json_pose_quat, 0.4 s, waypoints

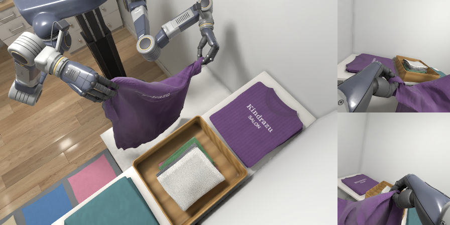R 569 -143 729, 32 48 -81, 88 16 44, 0, tips 13 56 117, 23 58 126, 3 60 126, -13 51 122, -28 53 109. L 567 237 552, 28 -80 -54, -96 -20 -20, 0, tips 18 -47 121, 21 -60 126, 4 -54 124, -12 -51 122, -28 -53 109. Base. Camera 920 -181 1286, -30 22 -93, 59 81 0
{"right": {"position": [0.569, -0.143, 0.729], "rotation": [0.017, -0.572, -0.761, -0.305], "gripper": 0.000, "thumb": [0.013, 0.056, 0.117], "index": [0.023, 0.058, 0.126], "middle": [0.003, 0.060, 0.126], "ring": [-0.013, 0.051, 0.122], "little": [-0.028, 0.053, 0.109]}, "left": {"position": [0.567, 0.237, 0.552], "rotation": [0.230, 0.651, -0.589, 0.421], "gripper": 0.000, "thumb": [0.018, -0.047, 0.121], "index": [0.021, -0.060, 0.126], "middle": [0.004, -0.054, 0.124], "ring": [-0.012, -0.051, 0.122], "little": [-0.028, -0.053, 0.109]}, "base": [0.000, 0.000, 0.000]}

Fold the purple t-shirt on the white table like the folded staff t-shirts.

{"right": {"position": [0.568, -0.124, 0.744], "rotation": [0.027, -0.578, -0.760, -0.297], "thumb": [0.020, 0.075, 0.105], "index": [0.019, 0.033, 0.115], "middle": [0.005, 0.047, 0.120]}, "left": {"position": [0.564, 0.207, 0.488], "rotation": [0.272, 0.621, -0.603, 0.421], "thumb": [0.021, -0.076, 0.103], "index": [0.019, -0.035, 0.115], "middle": [0.005, -0.046, 0.120]}}
